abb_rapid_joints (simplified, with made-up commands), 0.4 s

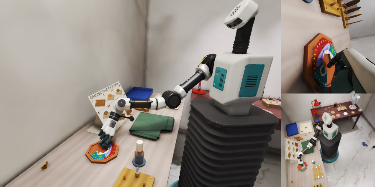R joints 47 -9 48 30 -63 -98, 675 -50 28, 50 -3 -87, 6 100 0, 31, tips 15 14 124, 15 79 125, 6 43 70, -10 40 61, -21 40 55. Torso joints 351. Base. Camera 587 684 588, -14 -93 -34, -99 14 4
MoveAbsJ [47.2,-8.6,48.2,30.1,-63.4,-98.5], v10, fine, tool0;
g_MoveTo 31.4;
Set_thumb [14.7,14.4,124.1];
Set_index [14.8,78.5,125.1];
Set_middle [6.5,43.0,69.8];
Set_ring [-9.6,40.1,60.7];
Set_little [-21.4,40.2,54.8];
Set_torso [351.5];
Set_base [0.0,0.0,0.0];

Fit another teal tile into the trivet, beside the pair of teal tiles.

MoveAbsJ [47.2,-8.1,48.1,30.6,-63.6,-98.8], v20, fine, tool0;
g_MoveTo 31.9;
Set_thumb [14.7,13.8,124.2];
Set_index [14.8,78.9,125.1];
Set_middle [6.5,43.6,72.9];
Set_ring [-9.6,39.2,63.7];
Set_little [-21.4,40.2,56.8];
